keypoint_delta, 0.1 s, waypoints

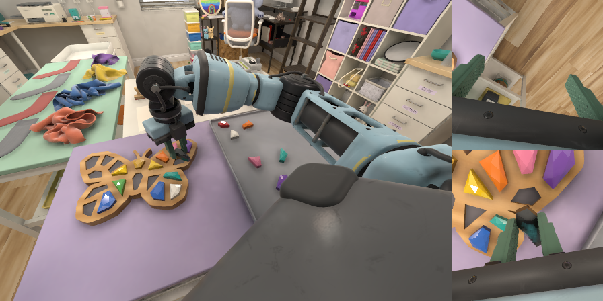R -137 350 337, 0 100 0, 72 0 69, 27. L -433 144 -108, 0 100 0, -73 0 -68, 110. Base. Head -43 46. Camera 430, 0 72 70, 100 0 0

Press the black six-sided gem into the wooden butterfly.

R419501465497501523504501478 L500500500500500500500500500 B500500500 E505499
